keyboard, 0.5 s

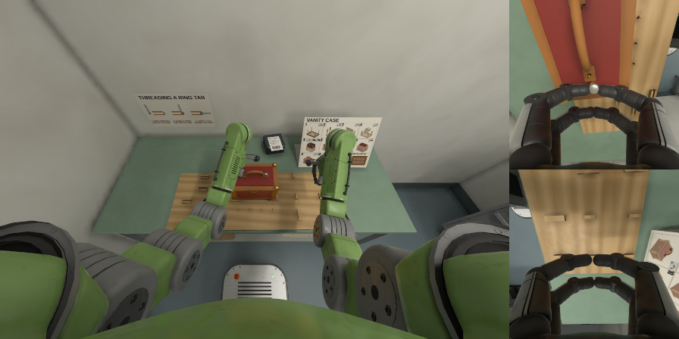R 298 686 409, 0 100 0, -1 0 100, 1, tips 19 -10 129, 18 7 129, -18 7 129, -18 -8 129. L -79 686 449, -9 100 1, -14 0 -99, 8, tips 18 11 130, 18 -13 130, -18 -6 130, -18 6 130. Base. Head 0 56. Camera 873, 0 83 56, 100 0 0

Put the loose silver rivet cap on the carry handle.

R> x1 thumb -1 7 -3 index 0 -10 -5 middle 0 -9 -5 ring 0 8 -5 L> a1 f27 w6 q6 x8 thumb 0 1 0 index 0 -1 1 middle 0 -2 0 ring 0 1 1
